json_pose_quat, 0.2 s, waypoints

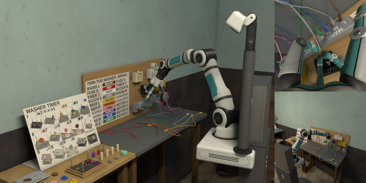R 664 -352 161, 49 -8 -87, 86 -15 50, 18, tips 0 -17 133, 113 -37 129, 11 13 132, -10 12 132, -113 -37 129. Base. Camera -269 1810 721, 42 -88 -22, -90 -43 0
{"arm": {"position": [0.664, -0.352, 0.161], "rotation": [0.196, 0.738, 0.623, 0.166], "gripper": 0.018, "thumb": [0.000, -0.017, 0.133], "index": [0.113, -0.037, 0.129], "middle": [0.011, 0.013, 0.132], "ring": [-0.010, 0.012, 0.132], "little": [-0.113, -0.037, 0.129]}, "base": [0.000, 0.000, 0.000]}

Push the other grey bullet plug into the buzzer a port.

{"arm": {"position": [0.671, -0.354, 0.164], "rotation": [0.234, 0.727, 0.614, 0.199], "gripper": 0.017, "index": [0.113, -0.037, 0.130], "middle": [-0.008, 0.015, 0.125], "ring": [0.007, 0.014, 0.126], "little": [-0.114, -0.037, 0.129]}, "base": [0.000, 0.001, 0.000]}
